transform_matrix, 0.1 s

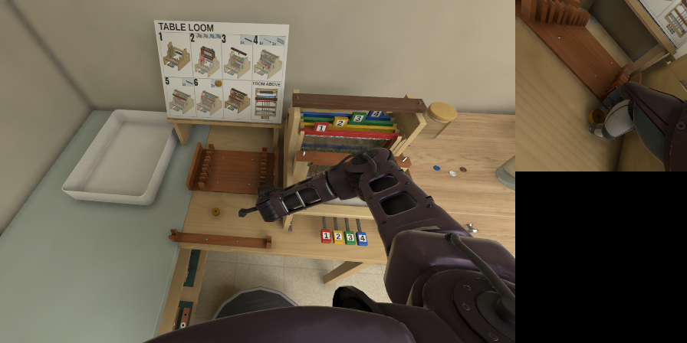R 458 -89 774, 0 0 -100, 99 -12 0, 12, tips 12 22 105, 12 57 106, 5 36 62, -8 34 55, -18 33 50. Base. Head -10 56. Camera 121 -14 1486, 55 -10 -83, -17 -99 0
matrix: 0.124 0.992 0.002 0.458 0.992 -0.124 0.001 -0.089 0.001 0.002 -1.000 0.774; gripper: 0.012; thumb: 0.012 0.022 0.105; index: 0.012 0.057 0.106; middle: 0.005 0.036 0.062; ring: -0.008 0.034 0.055; little: -0.018 0.033 0.050
base: 0.000 0.000 0.000
head: -0.172 0.975

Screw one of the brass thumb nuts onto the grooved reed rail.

matrix: 0.115 0.993 0.001 0.457 0.993 -0.115 0.002 -0.090 0.002 0.001 -1.000 0.785; gripper: 0.000; thumb: 0.013 0.035 0.102; index: 0.014 0.046 0.103; middle: 0.005 0.036 0.060; ring: -0.008 0.034 0.053; little: -0.017 0.032 0.048
